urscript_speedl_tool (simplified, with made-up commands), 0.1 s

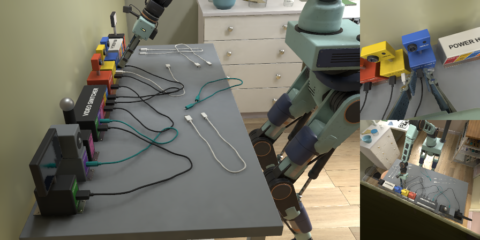R -221 457 1204, -56 83 -3, -4 0 100, 24. Base. Camera 1313, -1 51 86, 100 2 0

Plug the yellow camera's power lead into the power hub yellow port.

speedl(in_tool([0.007, -0.001, -0.081, 0.00, 0.00, 0.00]), a=5)
rq_move(211)
set_base([0.000, 0.000, 0.00])
